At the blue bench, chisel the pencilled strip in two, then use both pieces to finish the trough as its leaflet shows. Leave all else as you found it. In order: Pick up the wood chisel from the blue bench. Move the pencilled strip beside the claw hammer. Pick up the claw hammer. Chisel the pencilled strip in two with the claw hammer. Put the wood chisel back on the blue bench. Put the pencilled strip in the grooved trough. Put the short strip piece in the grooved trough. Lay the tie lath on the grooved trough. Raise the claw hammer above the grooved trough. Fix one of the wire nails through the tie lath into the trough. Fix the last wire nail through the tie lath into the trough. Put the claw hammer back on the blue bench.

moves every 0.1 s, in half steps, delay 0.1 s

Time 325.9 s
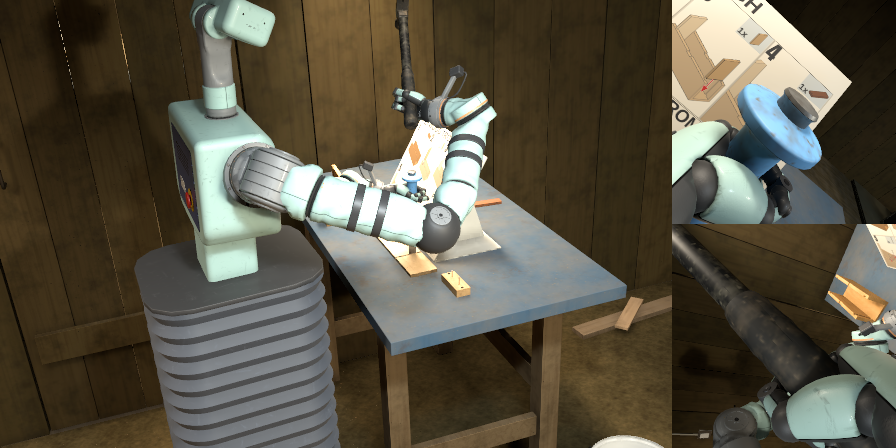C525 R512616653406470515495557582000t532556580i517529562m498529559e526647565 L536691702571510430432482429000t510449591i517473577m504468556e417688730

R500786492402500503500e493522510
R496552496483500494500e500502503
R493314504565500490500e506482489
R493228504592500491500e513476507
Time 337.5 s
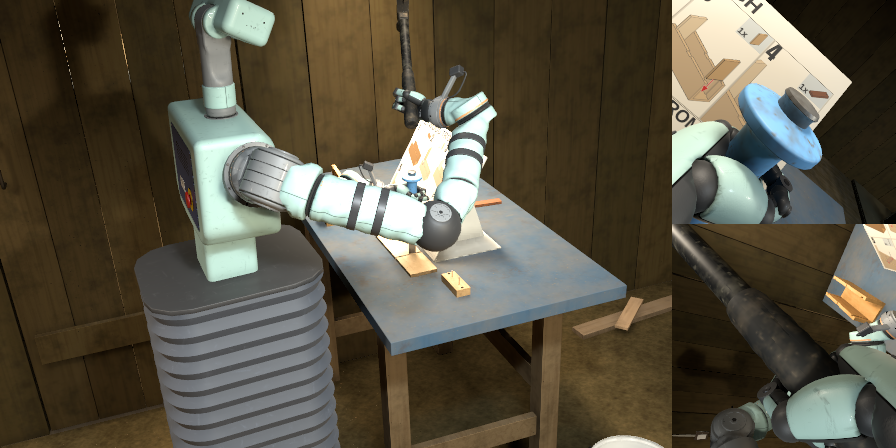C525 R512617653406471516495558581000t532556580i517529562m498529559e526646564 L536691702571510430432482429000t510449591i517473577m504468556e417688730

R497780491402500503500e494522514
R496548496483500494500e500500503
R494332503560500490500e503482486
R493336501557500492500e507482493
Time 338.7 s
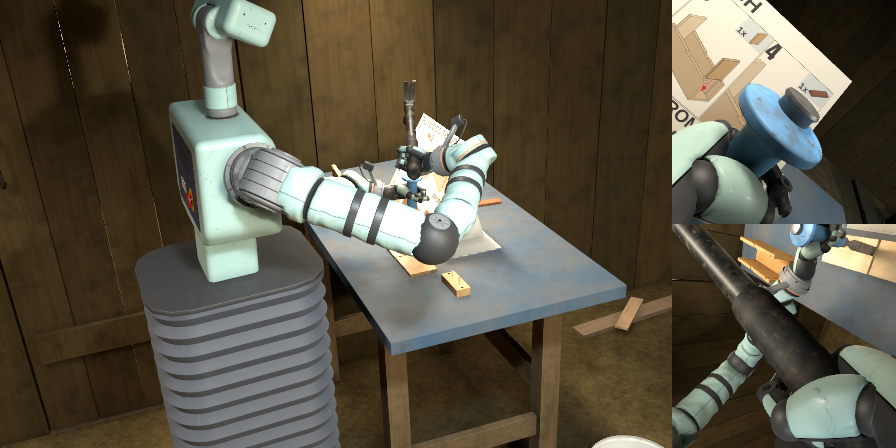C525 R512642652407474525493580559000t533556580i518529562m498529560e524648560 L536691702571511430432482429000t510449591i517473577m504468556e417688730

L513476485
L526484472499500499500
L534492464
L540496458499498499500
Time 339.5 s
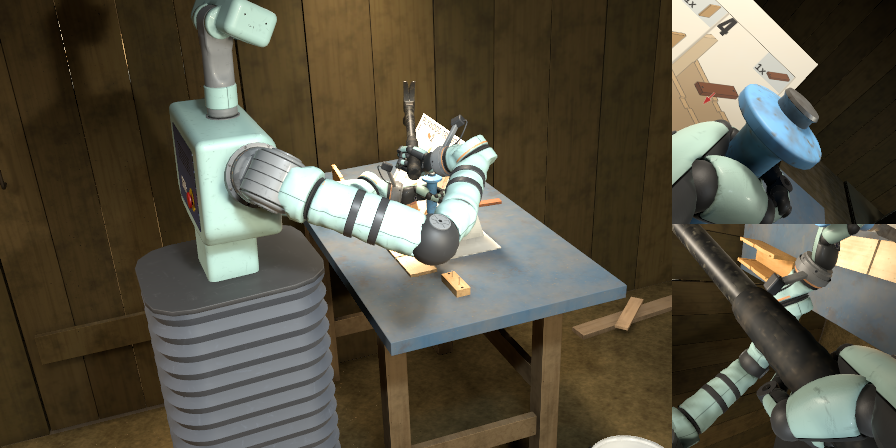C525 R512642652407474525493580559000t533556580i518529562m498529560e524648560 L549688690571508430432481429000t510449591i517473577m504468556e430692719

L503514492
L494514497
L487506496
L483500494
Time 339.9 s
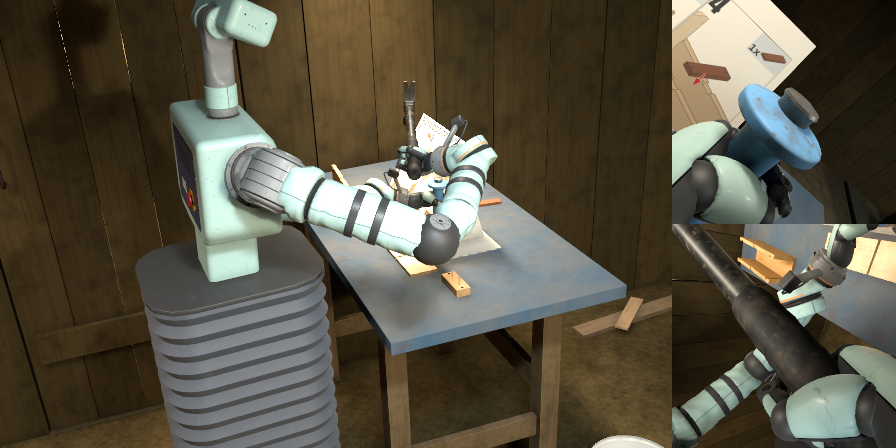C525 R512642652407474525493580559000t533556580i518529562m498529560e524648560 L551691688572508431433481428000t510449591i517473577m504468556e432693715

L482496495
L485494496
L492488497
L499478499
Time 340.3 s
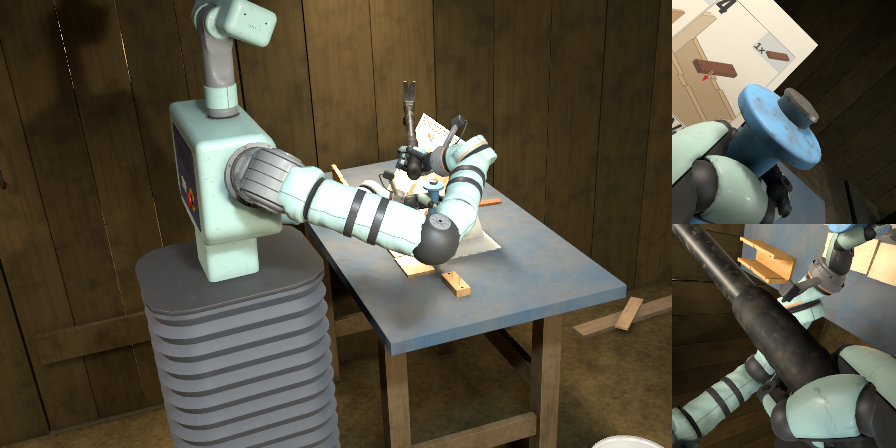C525 R512642652407474525493580559000t533556580i518529562m498529560e524648560 L548692687572508431433481428000t510449591i517473577m504468556e429694714

L499462501e511490517
L494454500e510490519
L493468498
hold
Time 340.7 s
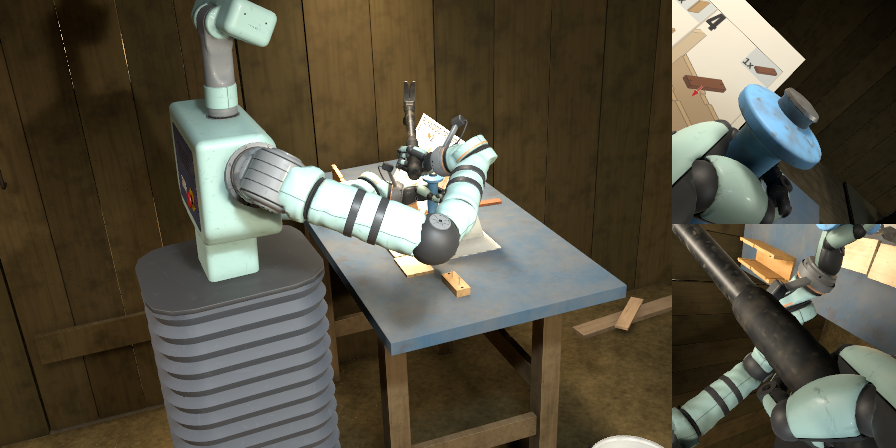C525 R512642652407474525493580559000t533556580i518529562m498529560e524648560 L548685687572508431433481428000t510449591i517473577m504468556e430693716

hold
hold
R503494469511512495500 L479468495501500501500
R508494439514526495500 L460444494506500503500
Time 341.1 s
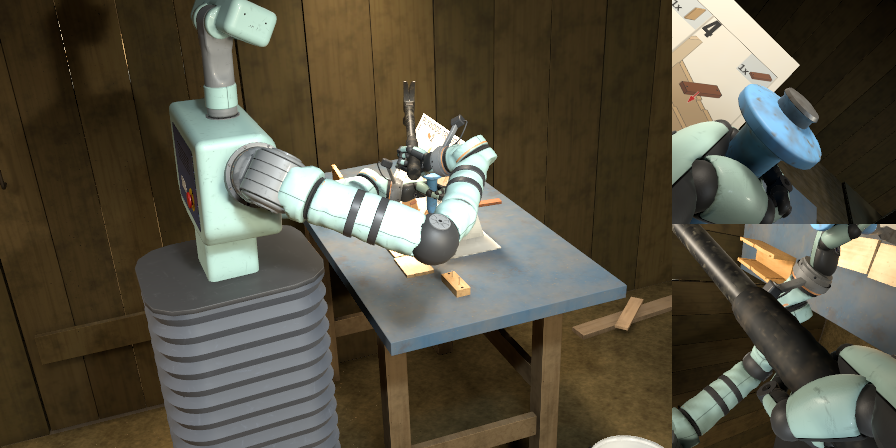C525 R512642652407474525493580559000t533556580i518529562m498529560e524648560 L547684687572508431433481428000t510449591i517473577m504468556e430693717

R508492425516532493500 L460460499515500510500
R510492424516534493500 L470488509524498519500
R511494428514532495500 L479506518528498523500e505482537
R509496432514530495500 L478514524528498523500e505480537
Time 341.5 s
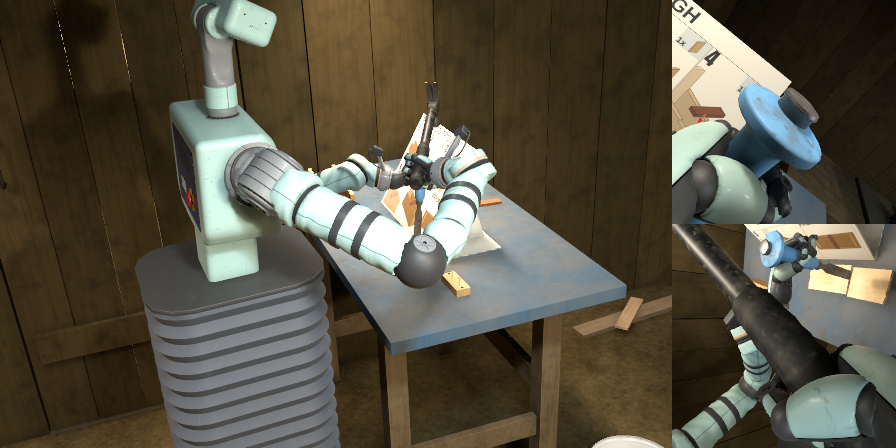C525 R515642638414475544510577563000t533556580i518529562m498529560e515649539 L540678688571520433435483426000t510449591i517473577m504468556e427692720

R511496434514530495500e433498425 L478514527529498522500e505482531
R511494434514532495500e430496431 L477514525529498522500e507486524
R508494431516532493500e426494435 L476514524528498523500e508486520
R508494431514530492500e423494444 L477514522528498523500e511486517
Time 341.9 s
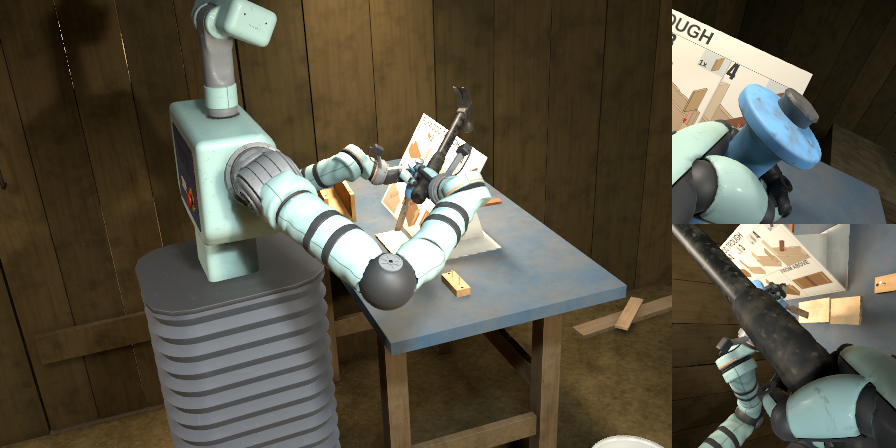C525 R519642624427473563527574562000t533556580i518529562m498529560e500647522 L536682693567546441438489422000t510449591i517473577m504468556e428688727

R507494432513530493500e423498452 L478514521529498522500e513488513
R508494434513532493500e419504459 L477516522529498522500e513490510
R508494434514532492500e418510468 L478516524529496524500e514492509
R509494432514532492500e418518476 L478514524529496524500
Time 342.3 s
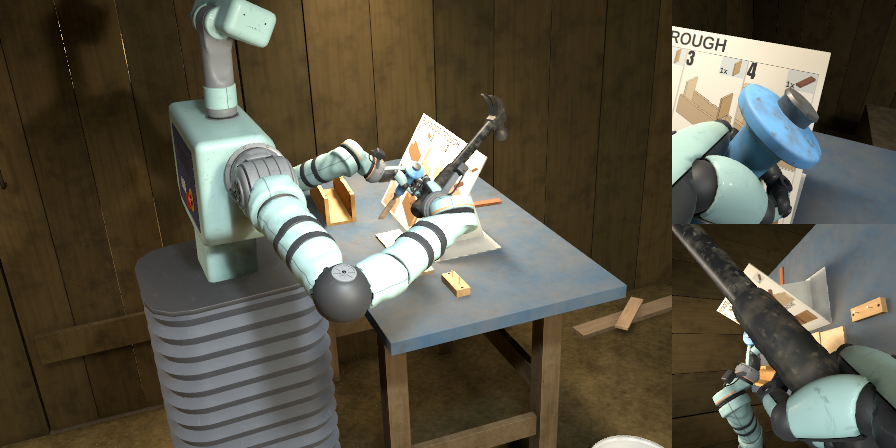C525 R522642609444471578543570557000t533556580i518529562m498529560e482644510 L531687698558567454441497419000t510449591i517473577m504468556e429686730

R508494434513530490500e421520482 L478514524528498523500
R507494438511528492500e428524489 L478516524528498523500
R503494463509518492500e455522496 L480516522528498523500
R500494489e486518503 L478516521528498523500
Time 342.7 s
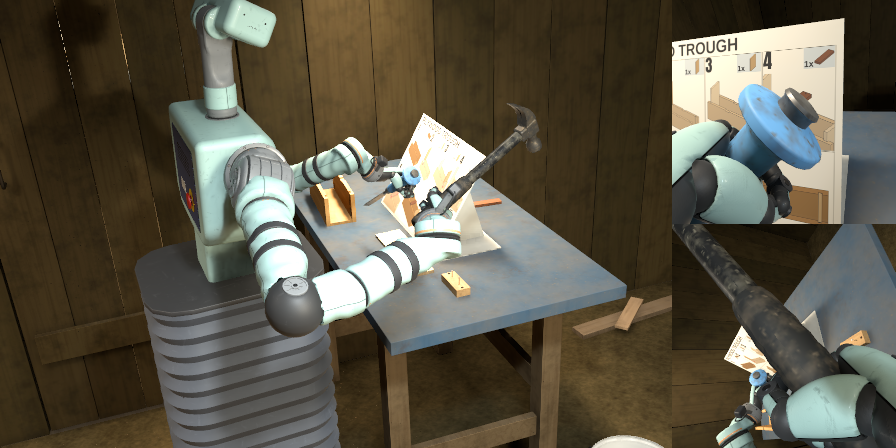C525 R525641594463467587557566549000t533556580i518529562m498529560e464645504 L527692704546584472443504418000t510449591i517473577m504468556e432684731

Re499514504 L478518524529496522500
R497496503e501512504 L478518524529496522500
R496494501500500492500e500508503 L480516522528498523500
R494494500499500490500e500508503 L478518521528498523500
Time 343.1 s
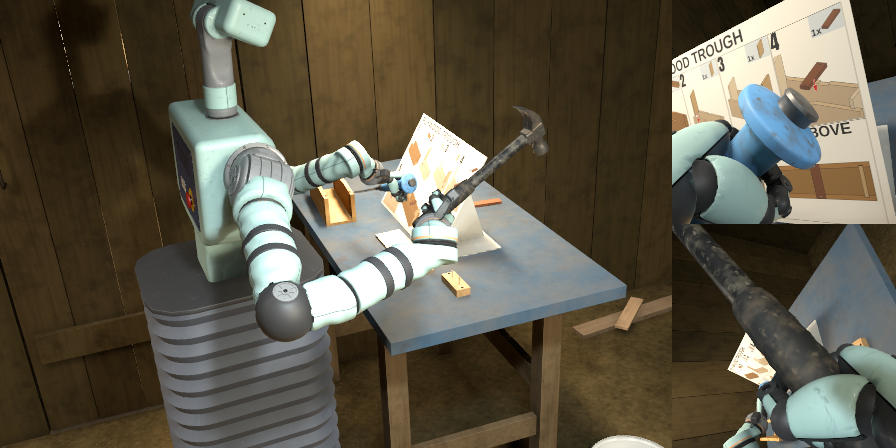C525 R525641593465466587558565549000t533556580i518529562m498529560e462646505 L522697710532595492443513419000t510449591i517473577m504468556e434684730

R493494501499500490500e500508503 L478518521528498523500
R494494503499500490500e503506503 L480516520527496522500
Re503508503 L487508513518498513500
hold
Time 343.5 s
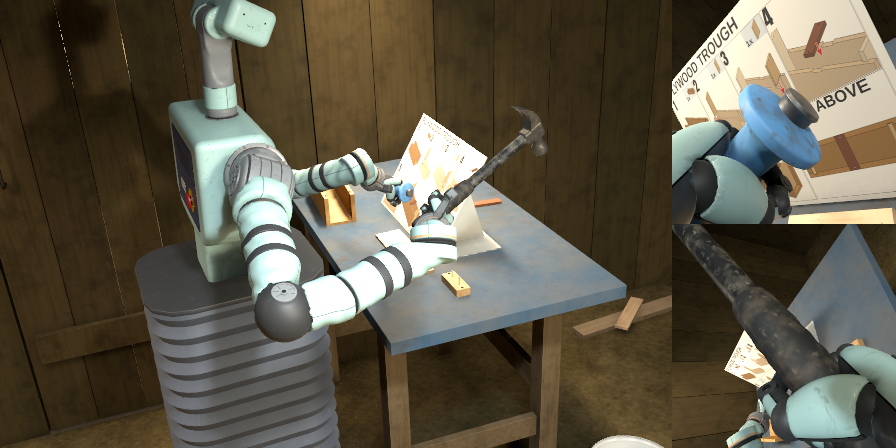C525 R525642593465468588559565547000t533556580i518529562m498529560e462646504 L518701715515598513442520421000t510449591i517473577m504468556e436685728

hold
L496496501
hold
hold
hold
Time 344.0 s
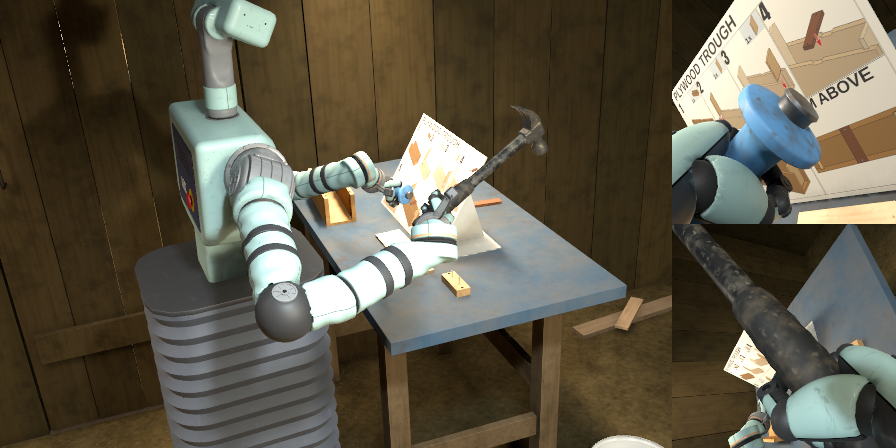C525 R525642593465468588559565547000t533556580i518529562m498529560e462646505 L517702716513598516441521422000t510449591i517473577m504468556e436685728

R496494504 L496498504
R494494506502500490500
R494492503
hold
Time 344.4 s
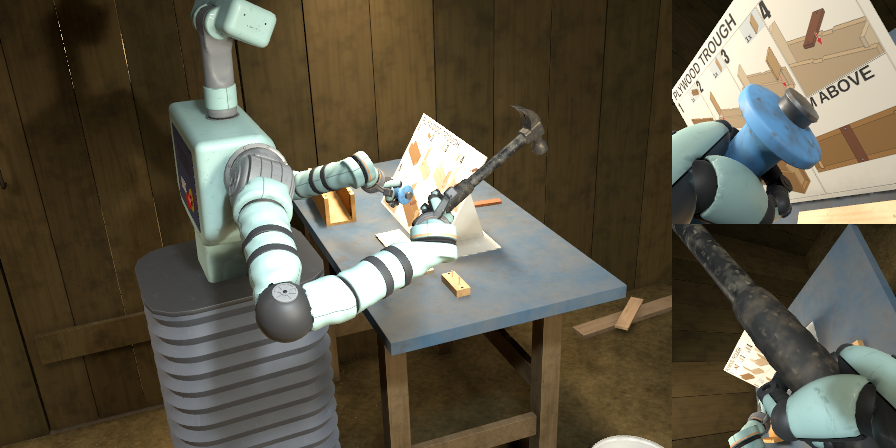C525 R525642593465468588560565547000t533556580i518529562m498529560e462647505 L517702716513598516441521422000t510449591i517473577m504468556e436685728

hold
B500499497
B501498488
B502497476
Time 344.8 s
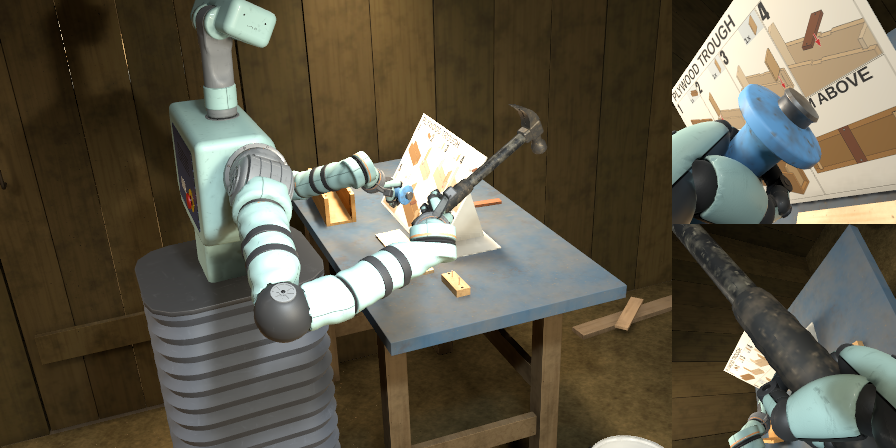C525 R525641592465468588560565547000t533556580i518529562m498529560e462646504 L518702715513598516441521422000t510449591i517473577m504468556e436685728

B502495464
B503492452
B504491443
R496496499 B504490435
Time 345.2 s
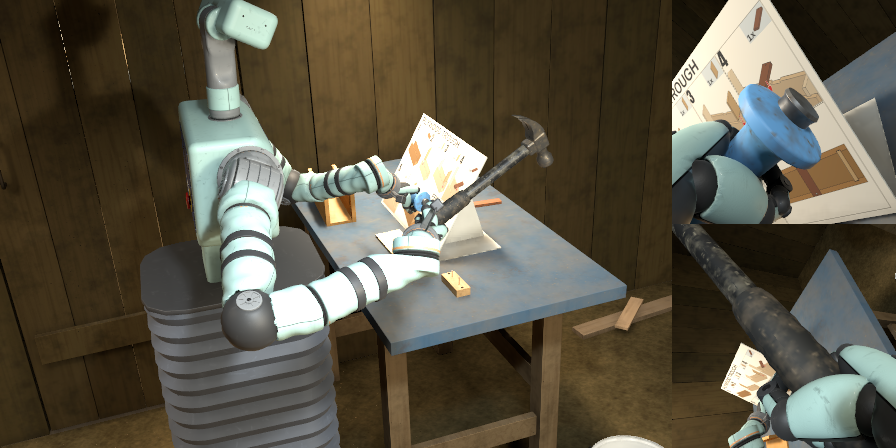C525 R521641578476469592566565539000t533556580i518529562m498529560e450646499 L530702701515598514432521430000t510449591i517473577m504468556e448685725

B504489429
R494494503502500493500 B505488426
B505488425
B505489426
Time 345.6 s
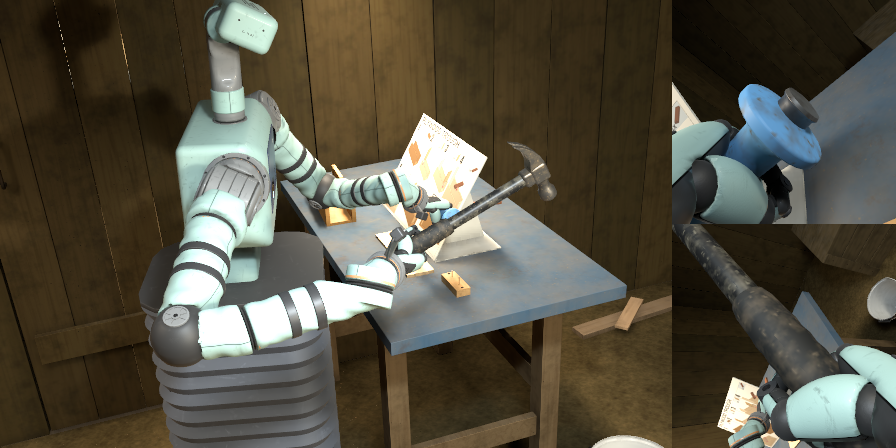C525 R511642554497468595572565524000t533556580i518529562m498529560e425646493 L546702672518598511418521447000t510449591i517473577m504468556e470685714

R497494503500500492500 B504489430
R497492506500500492500 B504490436
R494492506500500492500 B504491444
B503493453
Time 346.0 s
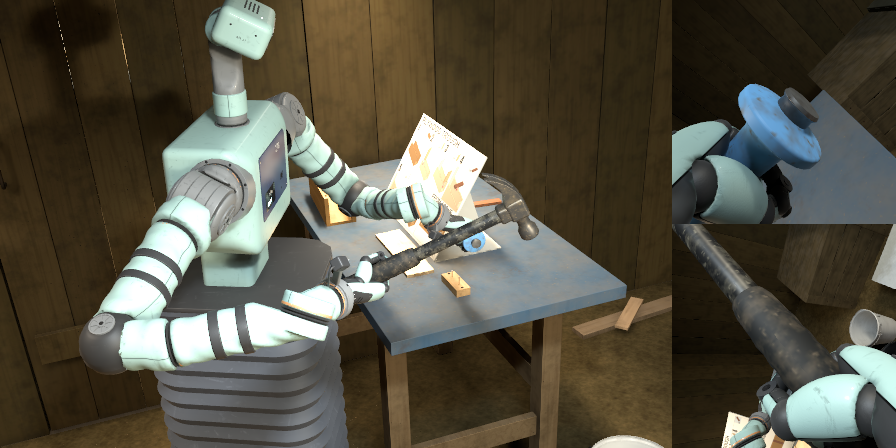C525 R496642534517467593576565509000t533556580i518529562m498529560e399647493 L555702643520598507409521465000t510449591i517473577m504468556e490685698

B502494464
L499496504 B502496476
B501498489
R500494506 L499496504499500501500
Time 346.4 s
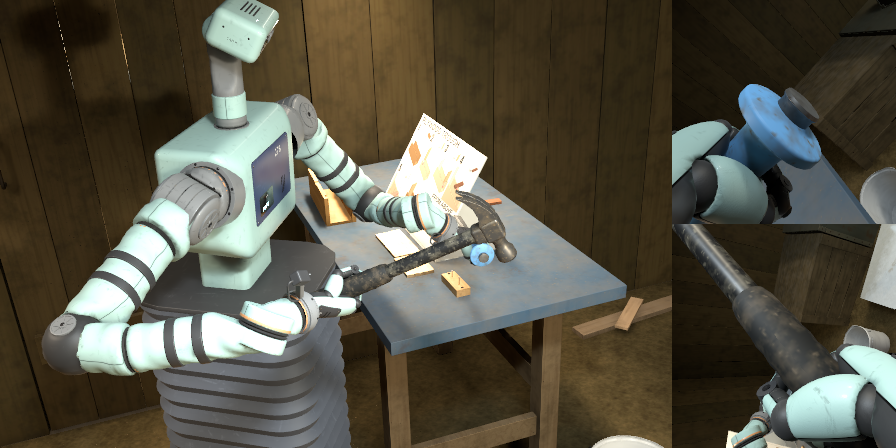C525 R488642526526467591576565502000t533556580i518529562m498529560e385647495 L557702628520598505406521474000t510449591i517473577m504468556e500685688

L499496504
hold
hold
R497494503496500493500
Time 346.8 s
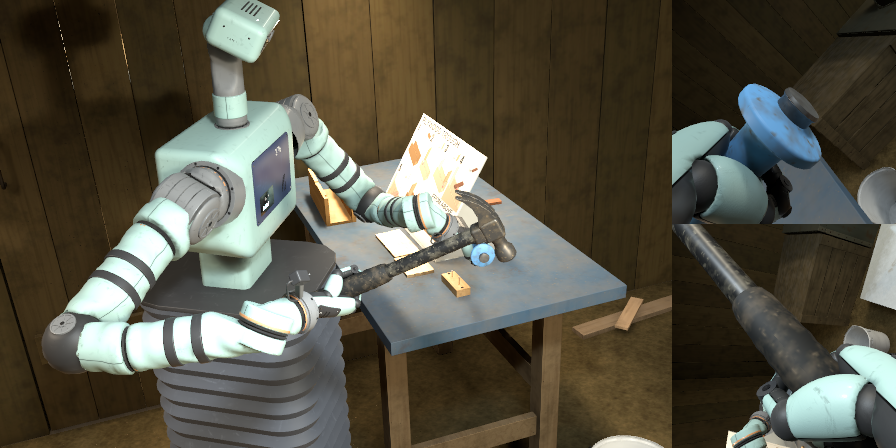C525 R488641526526467591576565502000t533556580i518529562m498529560e385647495 L557702628520598504406520474000t510449591i517473577m504468556e500685688

hold
R499494504493500493500
hold
hold
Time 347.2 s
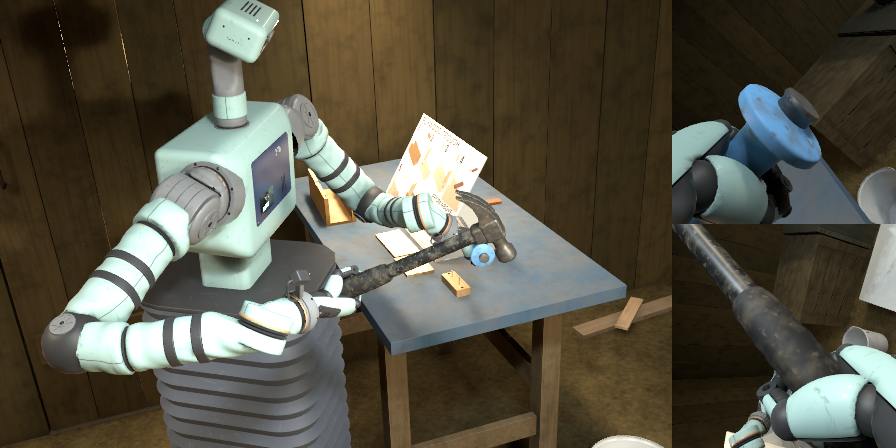C525 R488642526526468591576565501000t533556580i518529562m498529560e385647495 L557702628520598504406520474000t510449591i517473577m504468556e500685688

L528504534
L560514565
L571518576e527452565
L571516576e526450558
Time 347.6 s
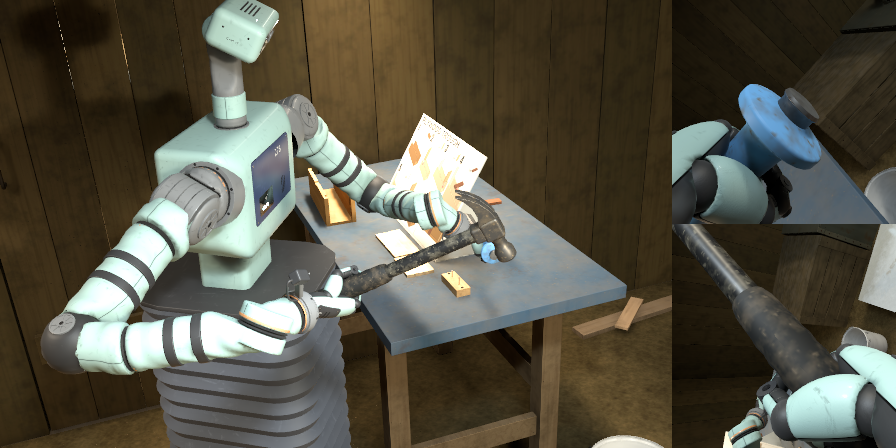C525 R488642526526468591576565501000t533556580i518529562m498529560e385647494 L566705637519598505406520474000t510449591i517473577m504468556e502682694

L571514576500498500500e520454550
L571514576e516458540
L571514576500500497500e514462534
L571514576500500497500e514464526
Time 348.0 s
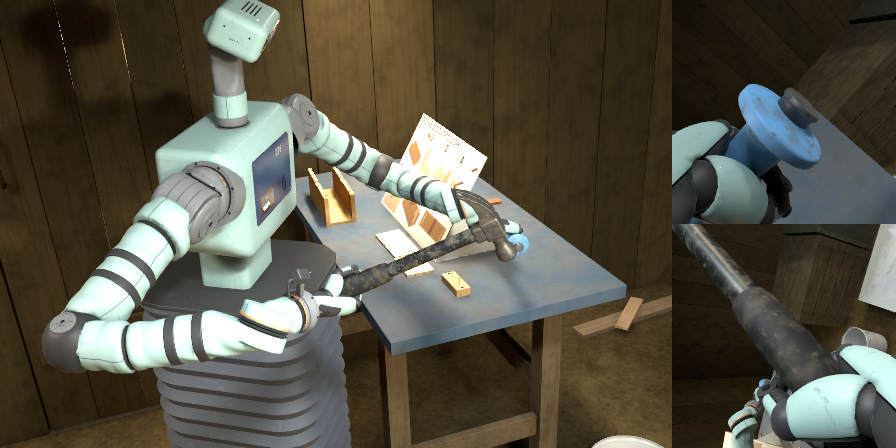C525 R488642526526468591576565501000t533556580i518529562m498529560e385647495 L582709652519598505406520473000t510448591i517473577m504468556e507672705

L570516577e515468519
L571516576e517472509
L571516576e520476500
L571514576e521478493
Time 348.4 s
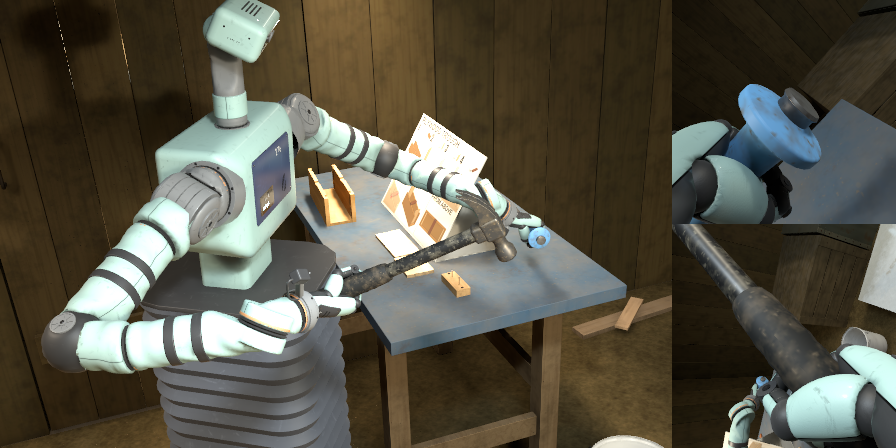C525 R488642526526468591576565501000t533556580i518529562m498529560e385647495 L598714668519598505406520473000t510448591i517473577m504468556e511665708

L568514576500498497500e526480483
L563512570e529482478
L539506543
L512498516
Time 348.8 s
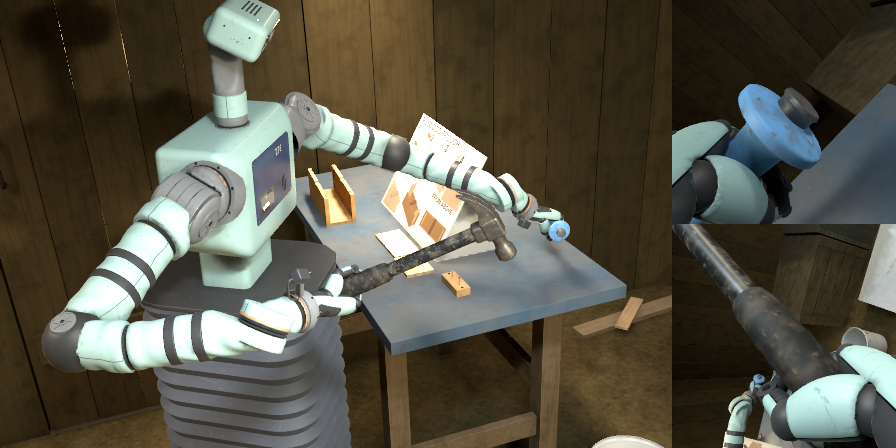C525 R488642526526468591576565501000t533556580i518529562m498529560e385646495 L613718683519598506406520472000t510448591i517473577m504468556e516660705

hold
hold
hold
hold
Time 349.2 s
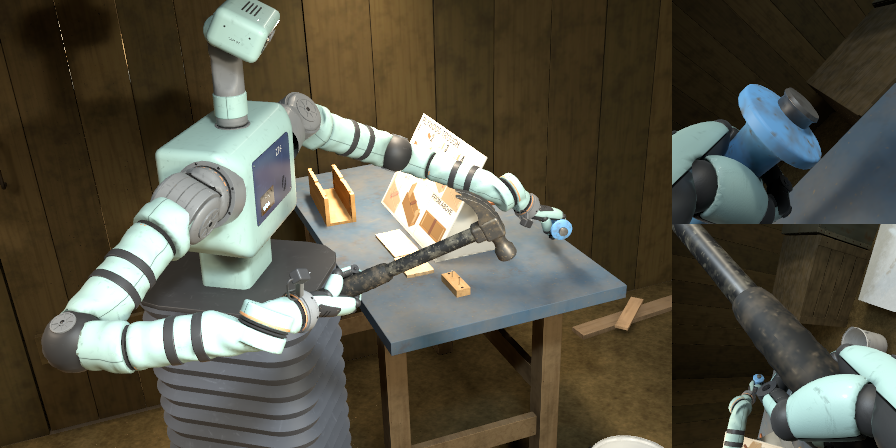C525 R488642526526468591576565501000t533556580i518529562m498529560e385647495 L614718684520598506406521472000t510448591i517473577m504468556e517660704

hold
hold
L499496501
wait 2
L496512501487500498500
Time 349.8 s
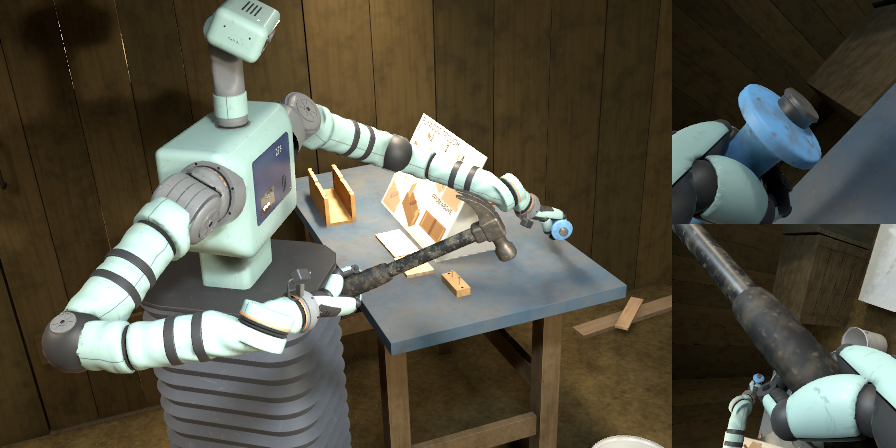C525 R488642526526468591576565501000t533556580i518529562m498529560e385647495 L614718683520598506406521472000t510448591i517473577m504468556e517660704

L496530501473500495500
L497534503469500494500
L499532504470502492500
L497530503477502494500
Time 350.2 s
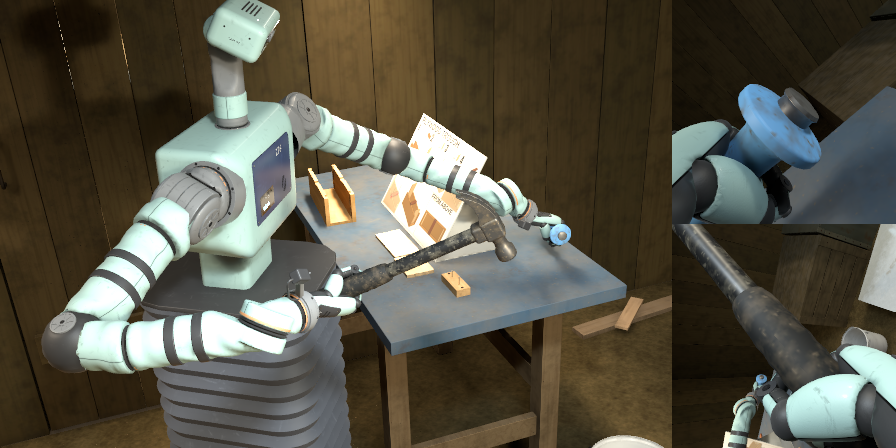C525 R488642526526468591576565501000t533556580i518529562m498529560e385647495 L614724683522597490407518469000t510448591i517473577m504468556e515662704

L496526501486500497500
L497524503
L499520501
L497510500
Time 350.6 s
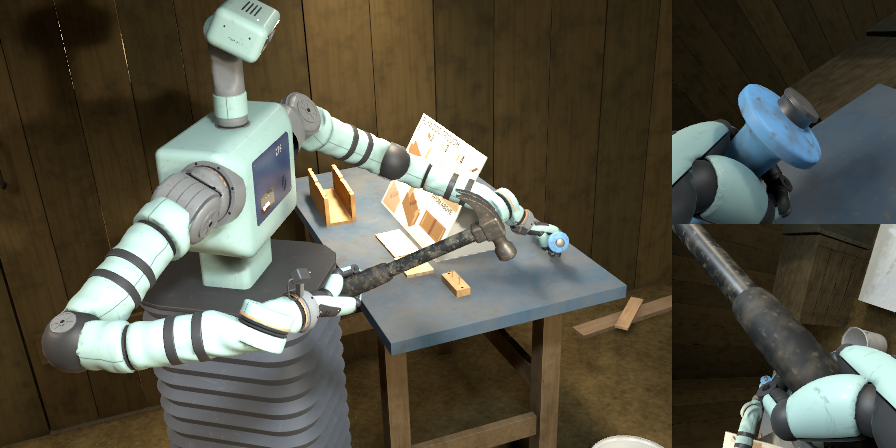C525 R488642527526468591576565501000t533556580i518529562m498529560e385647495 L614731683524595479407517467000t510448591i517473577m504468556e515665702

hold
hold
hold
L499496501
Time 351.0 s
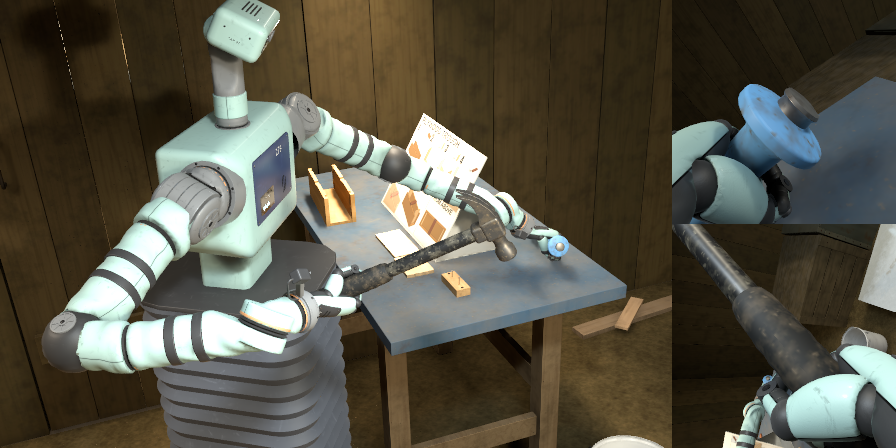C525 R488642526526468591576565501000t533556580i518529562m498529560e385647495 L614733683525595479407517467000t510448591i517473577m504468556e515666701

Lt504497501i500499506m500501507
Lt499511508i500498507m500497511
Li500496508m501497511
Lt500509506i500492510m501496511
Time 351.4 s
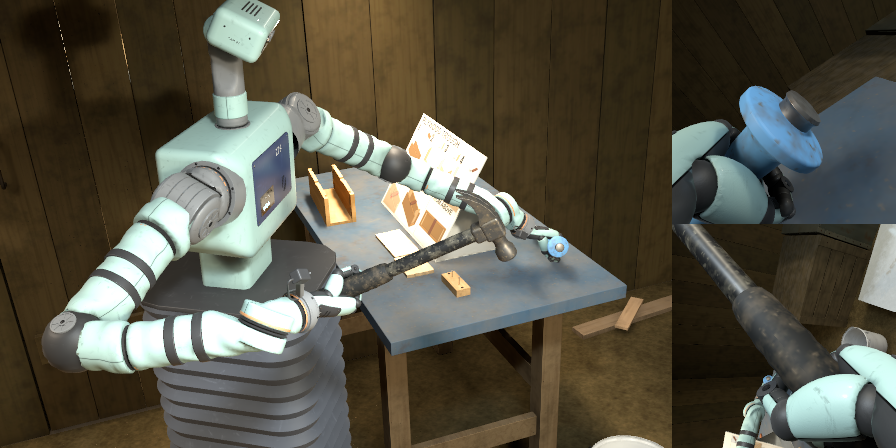C525 R488642526526468591576565501000t533556580i518529562m498529560e385647495 L614733683525595479407517467000t508454596i517474580m504468562e515666700

Lt501506504i500490511m501495511
Li500489510m500494511
Lt501503502i500493507m499493510
Li500499504m499497508
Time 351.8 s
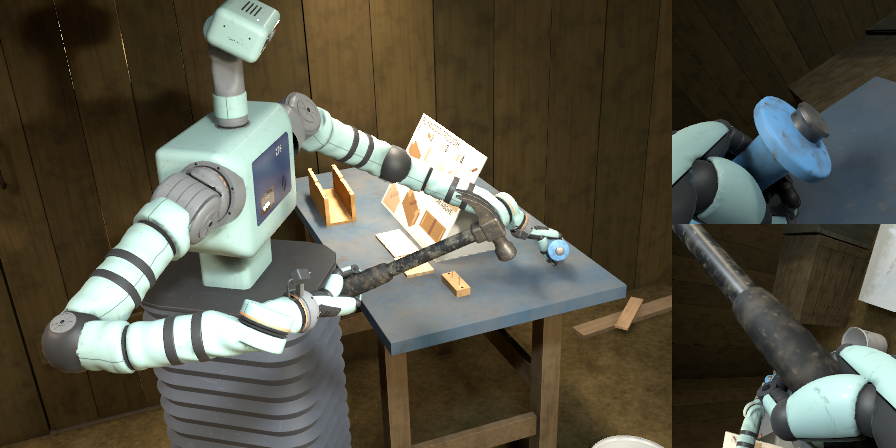C525 R488642526526468591576565501000t533556580i518529562m498529560e385647495 L614733683525595479407517467000t507462601i517464591m505462577e515666700

Lt501502501i500504501m500503504
Lt501502501i500503501m501509500
Li500501502m501509500
Lt501500501i500499504m502508499
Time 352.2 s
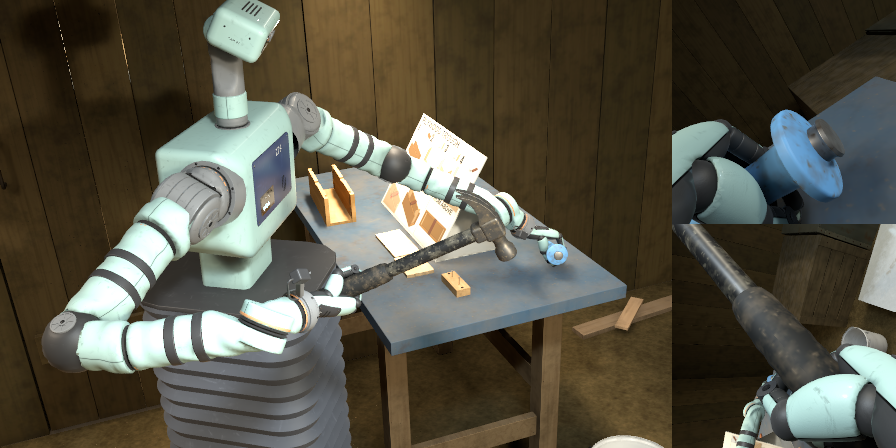C525 R488642526526468591576565501000t533556580i518529562m498529560e385647495 L614733683525595479407517467000t507466603i517466594m504464583e515666700

Lt500499500m501505502
Lt500496499i500497504m500501504
Lt500491497i500497503m499499505
Lt500494499m499498506
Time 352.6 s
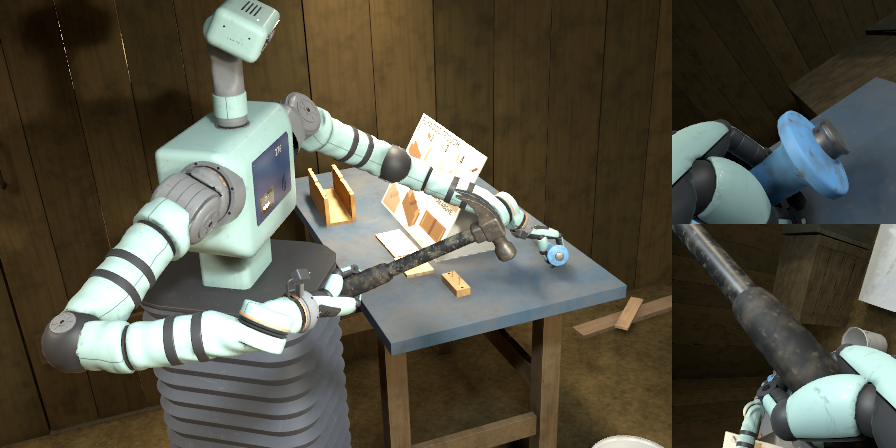C525 R488642526526468591576565501000t533556580i518529562m498529560e385647495 L614732683525595479407517467000t508470605i517464599m505466587e515665700

Li500498501
Lt496513499i500487504m500493508
Lt497513498i499488503m500486510
Lt498514498i499488502m499486509
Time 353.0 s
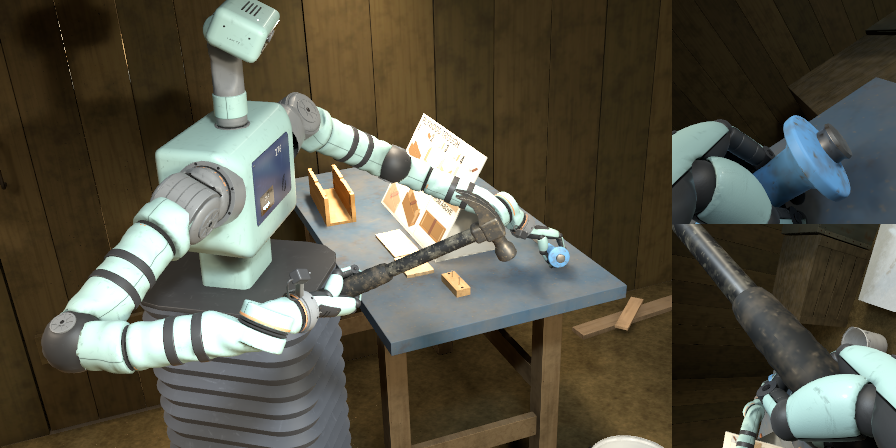C525 R488642526526468591576565501000t533556580i518529562m498529560e385647495 L614732683525595479407517467002t507473604i517456602m504461595e515665700

Lt500517499i500488502m497484507
Lt501518500m495483506
Lt503515500m497483505
Lt503515500m501494502
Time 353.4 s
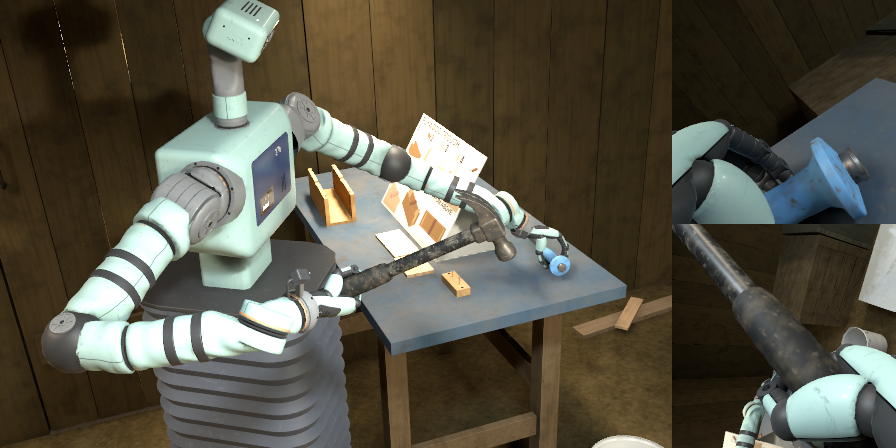C525 R488642526526468591576565501000t533556580i518529562m498529560e385647495 L614732683525595479407517467034t506488603i517442605m501439605e515665701

Lt502512500m503502500
Lm503506499
hold
hold
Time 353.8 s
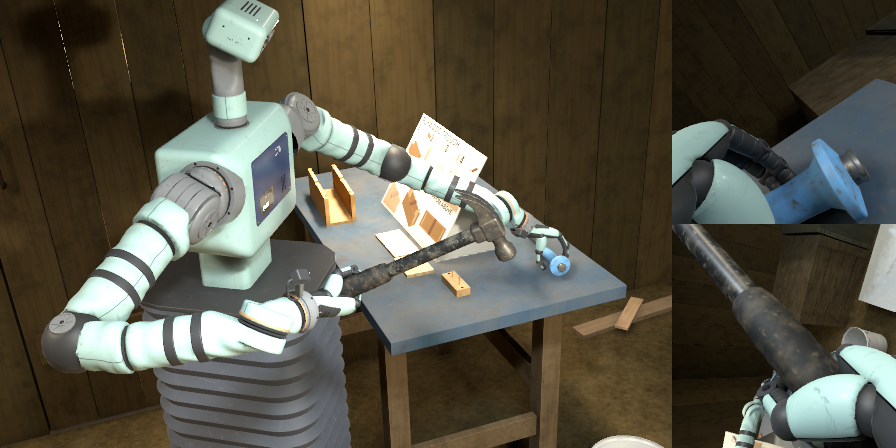C525 R488642526526468591576565501000t533556580i518529562m498529560e385647495 L614732683524595479407517467043t509495603i517441605m503439606e515665701

L493498504508504500500
L490490507520510500500
L490486510524512502500t500505500
L490482510524512502500t500504499
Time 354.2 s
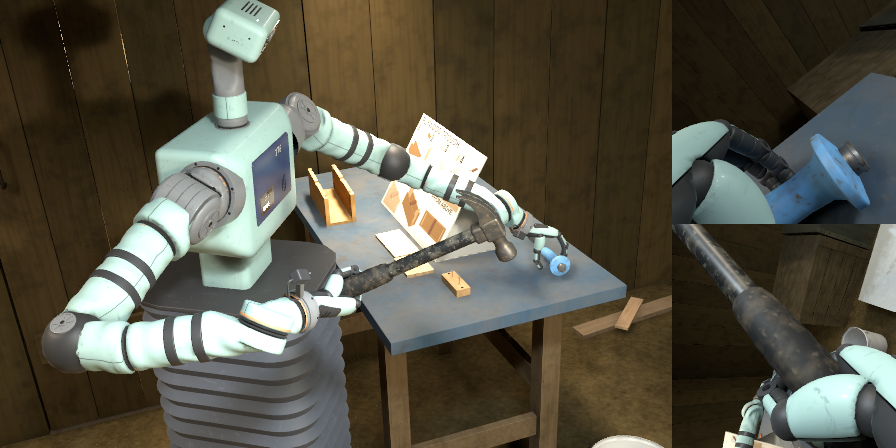C525 R488642526526468591576565501000t533556580i518529562m498529560e385647495 L613731684523597487405519474047t509500603i517441605m504440605e515665702

L491482508524510502500i501499500
L491482508523510503500
L493488504514506503500
hold
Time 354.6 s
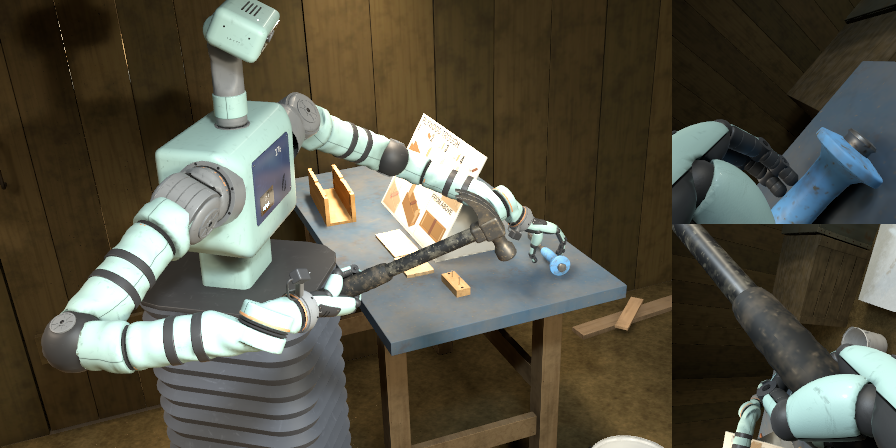C525 R488642526526468591576565501000t533556580i518529562m498529560e385647495 L611728686521598503403521484050t509503602i518441605m504440605e514663705

hold
Lt499500500
Lt501501501i500495502m500499501
Lt502502501i501486502m500491501
Lt503505501i501480501m501481501
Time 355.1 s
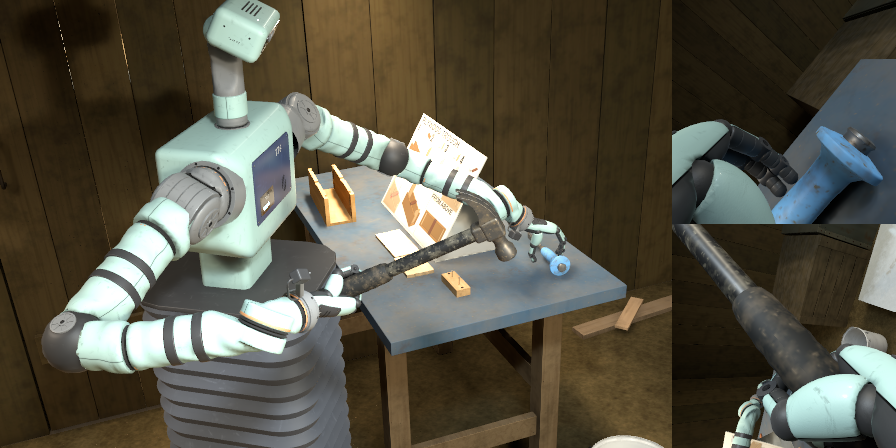C525 R488642526526468591576565501000t533556580i518529562m498529560e385647495 L611728686520598503403521485053t509504602i518437606m504439606e515663705

Lt503506501i502477498m501476500
hold
Li501491498m501488498
Lt500501500
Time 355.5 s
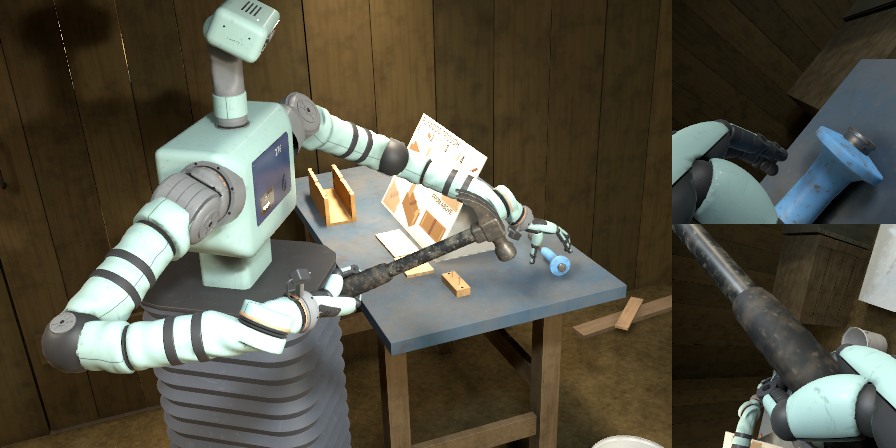C525 R488642526526468591576565501000t533556580i518529562m498529560e385647495 L611728686520598503403521485081t512510603i520413605m505415606e515663705

hold
Lt500494501i500503501m500503500
L497496503500500494500t500488501i500508500m500509500
L496496501500500492500t500487501i500512500m500513500
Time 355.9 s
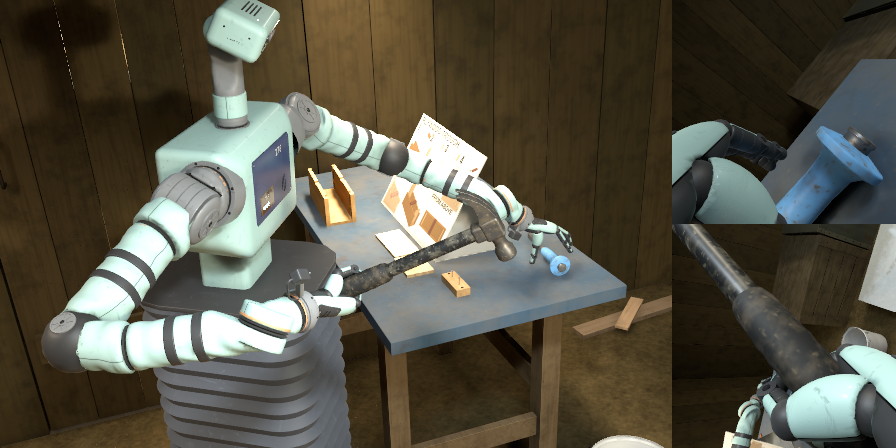C525 R488642526526468591576565501000t533556580i518529562m498529560e385647495 L611728686521598503403521484081t512508604i520414605m505413605e515663705

Li500510499m500512500
Lt500494499i500510500m500512500
Lt500496498i500511500m500512500
Lt500492499i500506500m500505500
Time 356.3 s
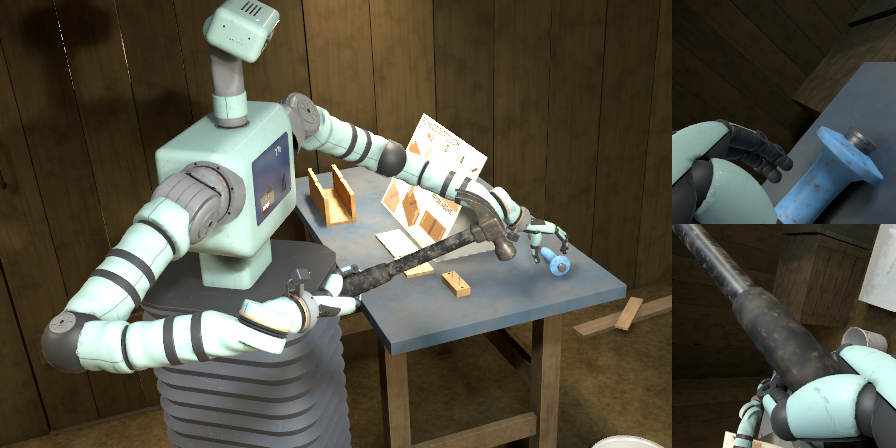C525 R488642526526468591576565501000t533556580i518529562m498529560e385647495 L611728686524597503404524485055t512496605i520428605m505428605e513664706

Lt500496500i500505500m500505500
Lt500495500
Lt500499500i501500500m501500500
Lt501491499i500503499m500503499
Lt500498500i500501500m500501500
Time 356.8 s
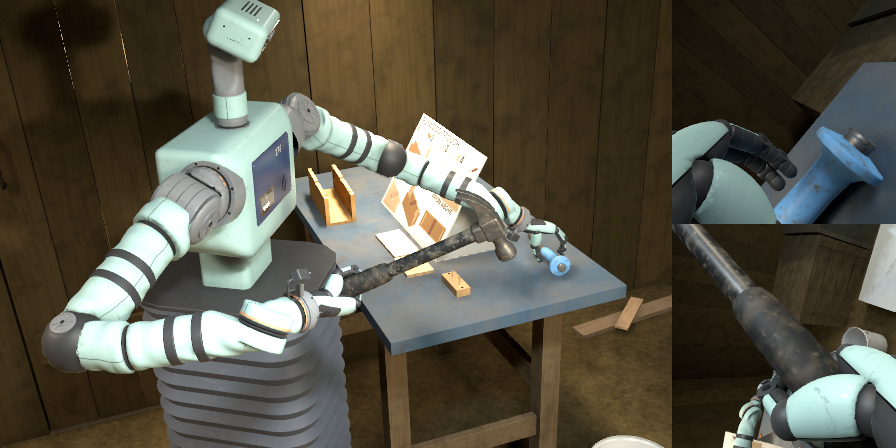C525 R488642526526468591576565501000t533556580i518529562m498529560e385647495 L611728686524597503404524485042t512489604i520434605m505435605e513664706

Lt500495500i500503500m500503500
L499498501500500497500t500501501i500500501m500500501
L497500503503500486500
L496504501505500476500t500501500i500499500m500499500
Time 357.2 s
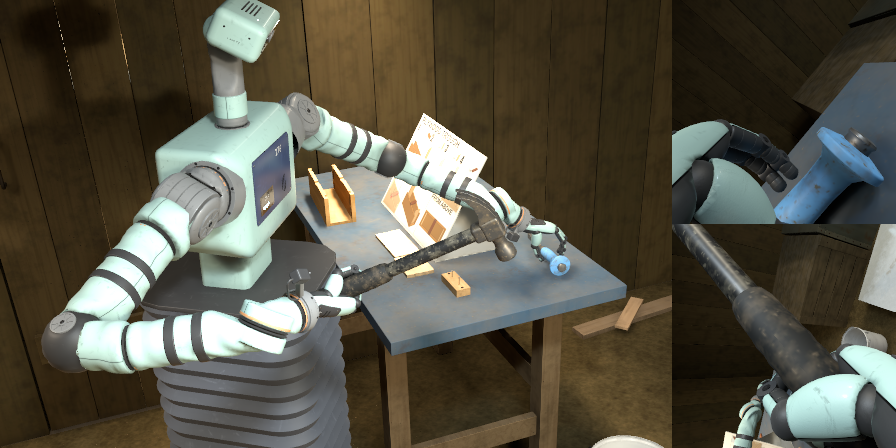C525 R488642526526468591576565501000t533556580i518529562m498529560e385647495 L611728686525597504404525485036t513485604i520436605m505436605e513664706

L494506500505500470500
L493506501506500469500
L493506501505500468500
L493506501505500470500e475536480
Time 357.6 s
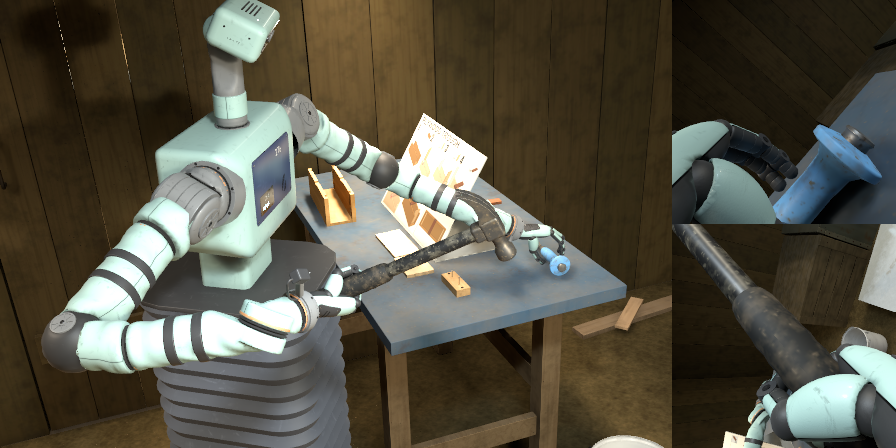C525 R488642526526468591576565501000t533556580i518529562m498529560e385647495 L611729686543590507411544486038t513486604i520436605m505436605e507672705

L494504500503500483500
L497500500
L497498503500500497500
L497498503
